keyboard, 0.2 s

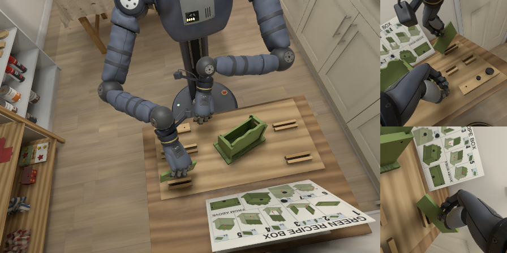R -129 733 174, -29 93 -22, 66 3 -75, 3, tips 18 38 123, 22 58 125, 4 54 125, -13 50 122, -28 52 109. L -67 766 397, -25 97 2, -6 -4 100, 6, tips 15 -35 124, 21 -57 126, 4 -55 125, -12 -50 121, -28 -52 109. Camera 1685, -11 90 42, 99 12 0

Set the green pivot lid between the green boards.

R> d10 r11 w23 k4 q10 j10 x3 L> d44 r24 w4 i2 q7 j10 x6
